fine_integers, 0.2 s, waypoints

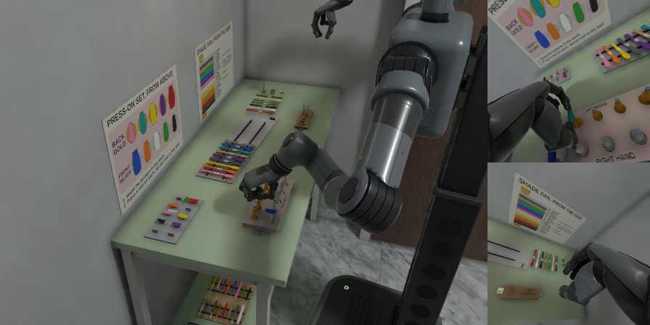R 437 -423 353, -1 0 -100, 97 -25 0, 22, tips 17 28 124, 25 66 125, 6 66 124, -13 40 66. L 390 237 53, 1 -7 -100, -92 -38 2, 10, tips 17 -27 108, 25 -63 109, 6 -44 71, -13 -40 63. Base. Camera -5 1107 790, 38 -75 -54, -89 -45 0
43656,-42319,35258,-24851,-19191,83,2159,1684,2776,12358,2522,6580,12473,560,6591,12408,-1312,4034,6627,39050,23666,5274,25697,-17143,738,982,1725,-2716,10773,2544,-6332,10905,560,-4364,7106,-1319,-4031,6286,0,0,0

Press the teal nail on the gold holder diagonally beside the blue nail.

43664,-42345,35272,-24852,-19191,82,2186,1695,2694,12358,2528,6584,12472,560,6597,12405,-1329,4032,6637,39022,23727,5641,25704,-17149,719,831,1733,-2724,10714,2549,-6197,10830,560,-4364,7096,-1317,-4033,6277,7,4,-2
